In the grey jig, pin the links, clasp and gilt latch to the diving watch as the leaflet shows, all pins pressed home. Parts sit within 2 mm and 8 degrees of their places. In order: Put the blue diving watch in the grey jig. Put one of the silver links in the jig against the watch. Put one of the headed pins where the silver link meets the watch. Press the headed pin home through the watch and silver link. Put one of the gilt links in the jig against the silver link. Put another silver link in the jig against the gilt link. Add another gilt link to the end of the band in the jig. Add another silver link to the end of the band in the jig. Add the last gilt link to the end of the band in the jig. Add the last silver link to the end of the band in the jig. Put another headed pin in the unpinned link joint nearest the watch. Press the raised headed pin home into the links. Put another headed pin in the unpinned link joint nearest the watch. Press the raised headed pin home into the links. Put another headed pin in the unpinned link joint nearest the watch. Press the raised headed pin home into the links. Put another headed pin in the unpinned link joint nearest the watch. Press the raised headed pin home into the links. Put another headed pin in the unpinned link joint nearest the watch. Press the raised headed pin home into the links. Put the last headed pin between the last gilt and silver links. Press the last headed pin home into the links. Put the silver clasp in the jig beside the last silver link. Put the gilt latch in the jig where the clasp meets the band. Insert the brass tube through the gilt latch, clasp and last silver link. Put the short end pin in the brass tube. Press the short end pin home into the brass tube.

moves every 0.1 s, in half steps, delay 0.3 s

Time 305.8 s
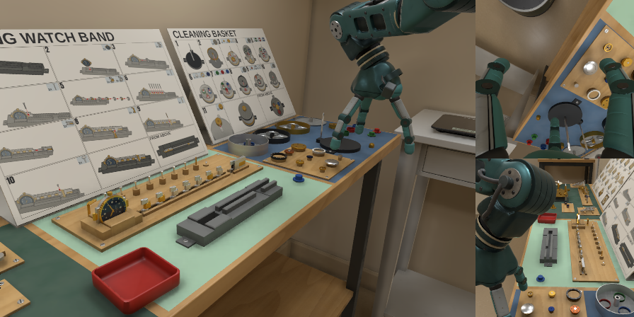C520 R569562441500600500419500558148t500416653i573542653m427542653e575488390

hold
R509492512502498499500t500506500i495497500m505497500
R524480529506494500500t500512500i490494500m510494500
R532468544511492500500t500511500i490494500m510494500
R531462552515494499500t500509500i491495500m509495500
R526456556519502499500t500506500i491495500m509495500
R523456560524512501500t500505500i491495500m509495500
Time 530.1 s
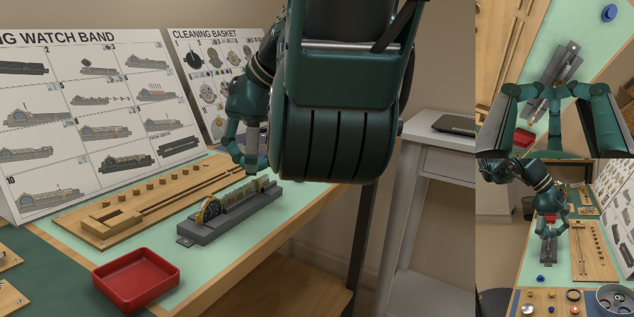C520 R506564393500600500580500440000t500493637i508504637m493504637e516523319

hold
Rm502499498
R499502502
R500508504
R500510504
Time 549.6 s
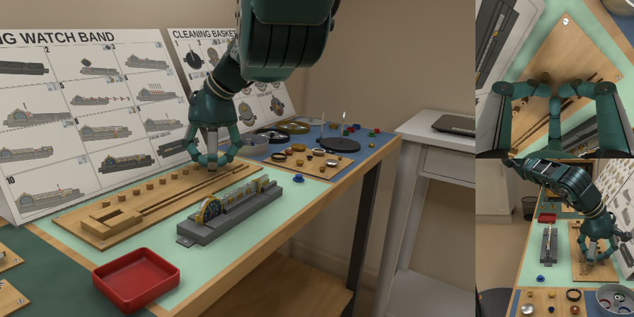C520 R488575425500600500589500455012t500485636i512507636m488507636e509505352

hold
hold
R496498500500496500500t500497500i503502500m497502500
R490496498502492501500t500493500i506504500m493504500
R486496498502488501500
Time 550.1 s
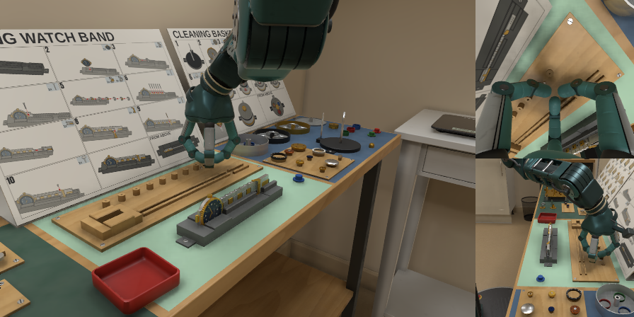C520 R486573425500600500589500455012t500485636i512507636m488507636e508505352

R485498495500486500500
R484498497500486500500
R484498497500486500500
R484498497500486500500
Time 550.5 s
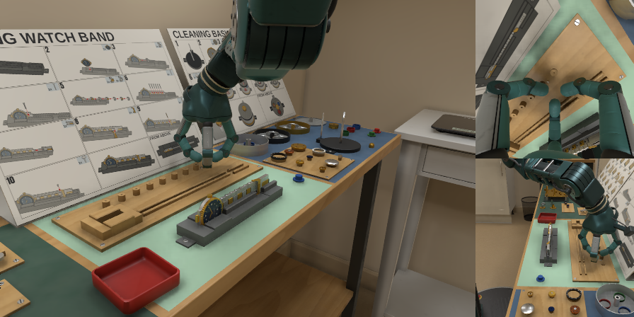C520 R484573424500600500592500461025t500479636i518510636m482510636e508505352

R484500497500486500500
R486502498500488500500
R488504497500490500500
R492504499
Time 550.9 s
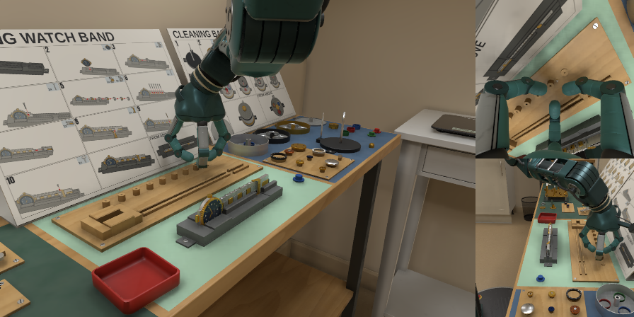C520 R481572424500600500596500471027t500478636i519511636m481511636e506503354

R496506498
R500508500
R500508500
R500506500
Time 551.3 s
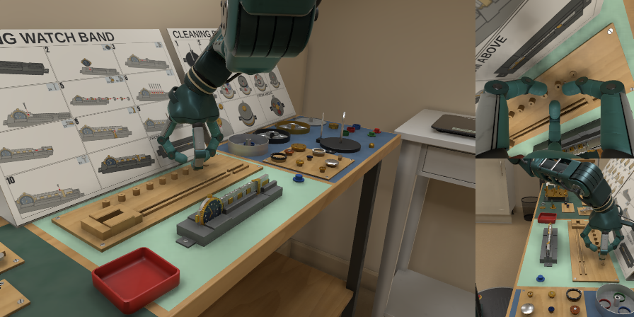C520 R479573423500600500597500476027t500478636i519511636m481511636e505502355

R500506500
hold
R500504500
hold
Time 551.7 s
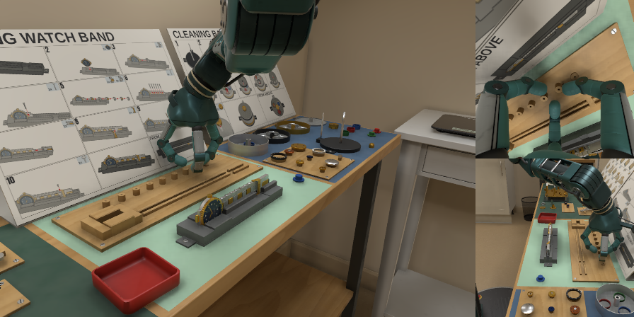C520 R479575423500600500597500476027t500478636i519511636m481511636e505502355

hold
R503500499
R504500500
R506502501
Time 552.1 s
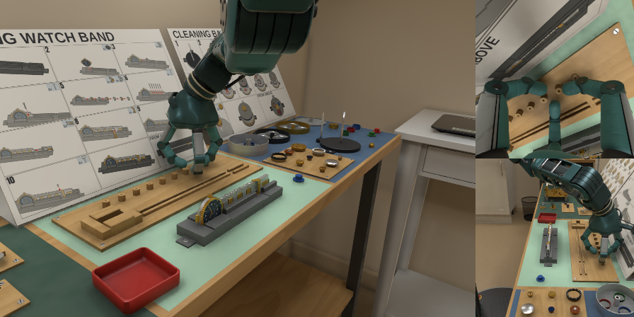C520 R479576423500600500597500476027t500478636i519511636m481511636e505502355

R507502499
R507502499
R506502496
R504502495
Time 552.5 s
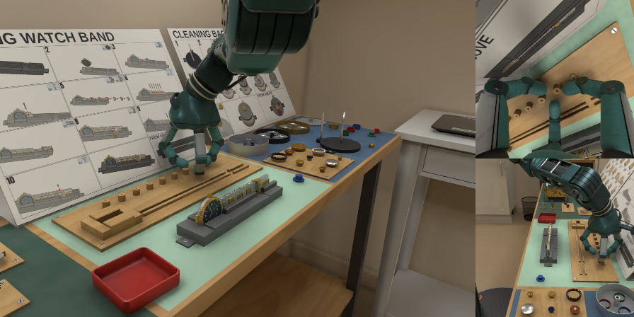C520 R479576423500600500597500476027t500478636i519511636m481511636e506502355

R504502495i500500501
hold
hold
R500494500
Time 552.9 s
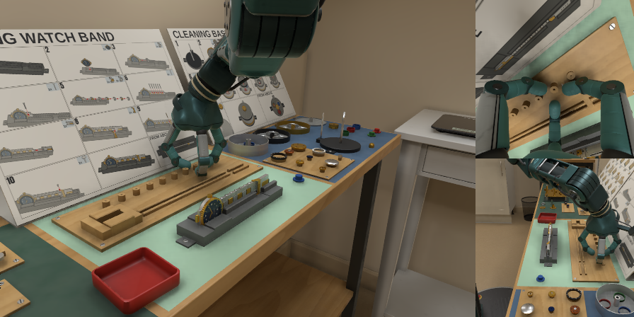C520 R481576423500600500597500476027t500478636i519511636m481511636e506503355

R500490500
R503482497
R509478495
R506484496
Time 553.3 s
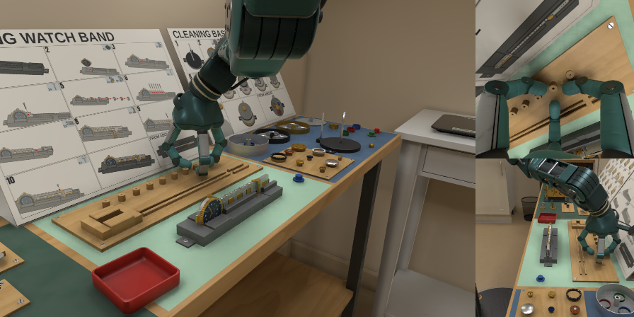C520 R481576423500600500597500476027t500478636i519511637m481511636e506503354

R503494499
hold
hold
R492500503
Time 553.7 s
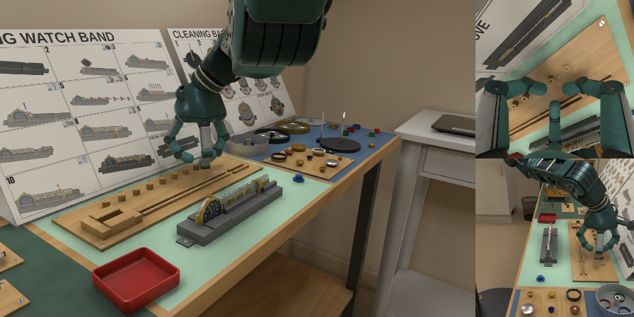C520 R482572422500600501597500476027t500478636i519511637m481511636e507504353

R487500505
R484502506
R485504504
R489506504
R497508503
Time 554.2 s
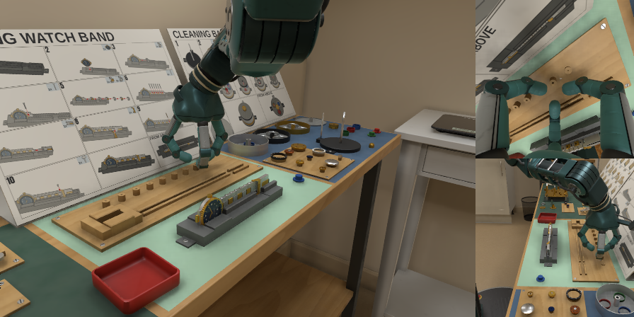C520 R481572423500600500597500476027t500478636i519511637m481511636e506504353

R500508500
R501508498
R501508498
hold
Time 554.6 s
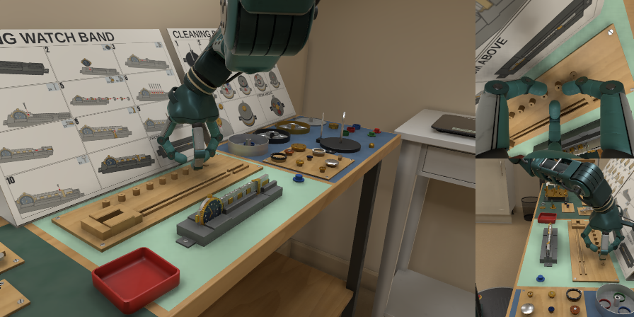C520 R479574423500600500597500476027t500478636i519511637m481511636e505502355

R500502500
R500502500
R500502500
hold
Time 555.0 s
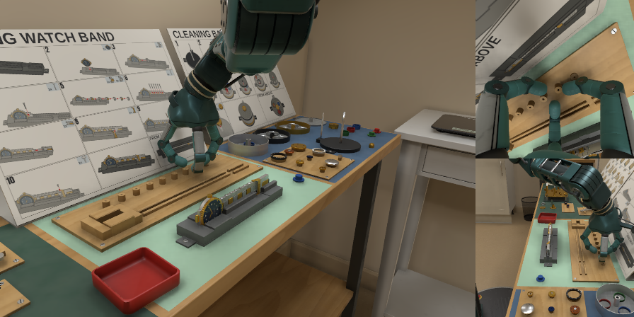C520 R479575423500600500597500476027t500478636i519511637m481511636e505502355

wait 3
R500502500
R500504500
hold
hold
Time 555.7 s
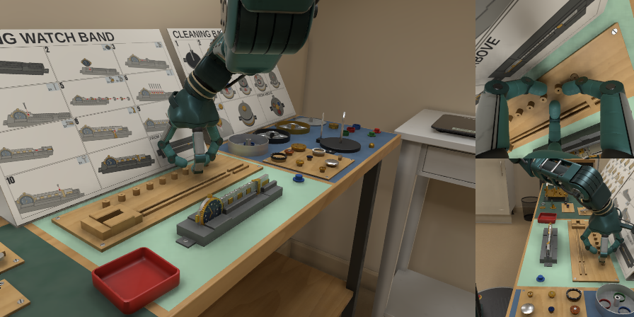C520 R479575423500600500597500476027t500478636i519511637m481511636e505502355

hold
hold
Ri501500500
hold
hold
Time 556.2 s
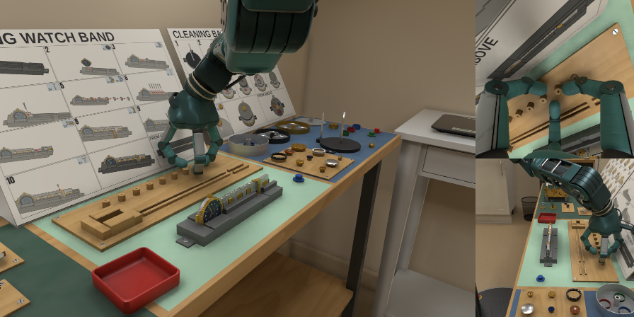C520 R479576423500600501597500476026t500478636i518511637m481511636e505501356

hold
hold
R500502500
R502502501
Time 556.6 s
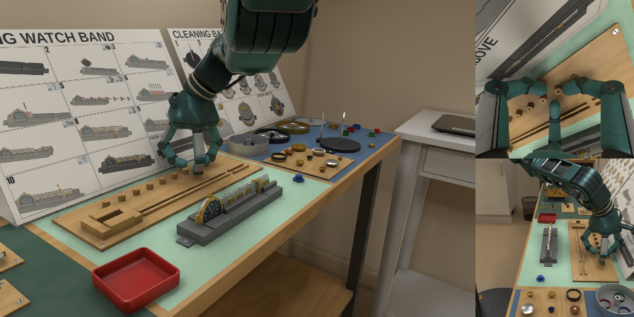C520 R479576423500600501597500476027t500478636i519511636m481511636e505501356

R504502500
R507502499
R507502499
R506502496
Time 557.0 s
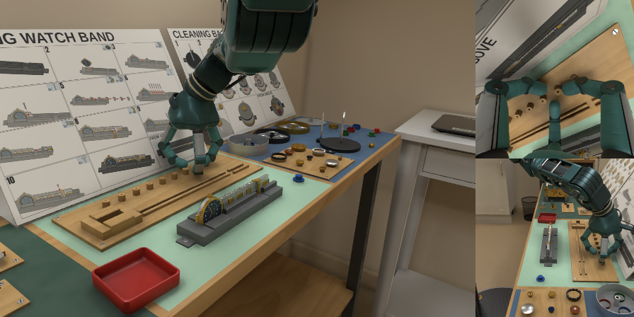C520 R479576423500600501597500476027t500478636i518511636m481511636e505501356

R506502496
R504502495
R504504495498500499500
R505504493
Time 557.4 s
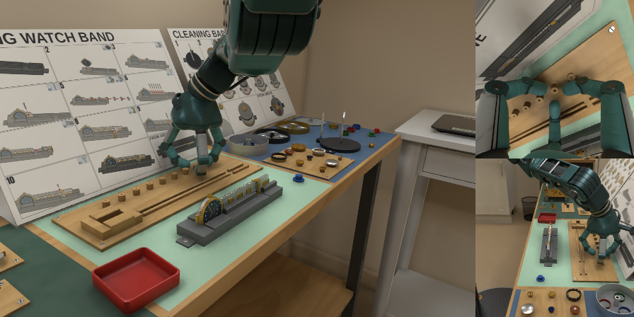C520 R480576423500600501597500476027t500478636i519511636m481511636e506502355

R503504493
Ri501501502
hold
R500494500i499500500
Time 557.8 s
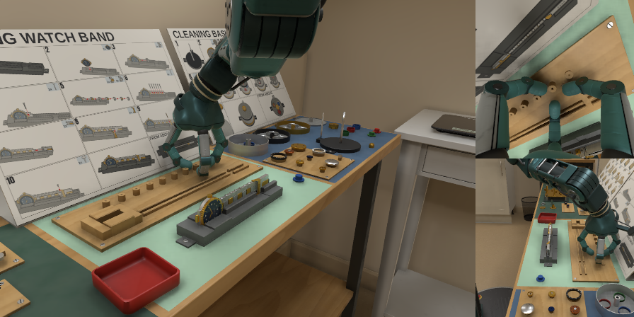C520 R482577422500600500597500476027t500478636i519511636m481511636e507503354

R500490500
R502486501
R503482499
R506484496
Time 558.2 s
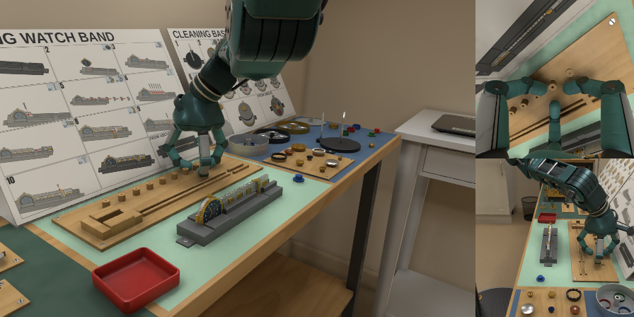C520 R481576422500600500597500476027t500478636i519511637m481511636e507503354

R508488497
R505492498
hold
hold
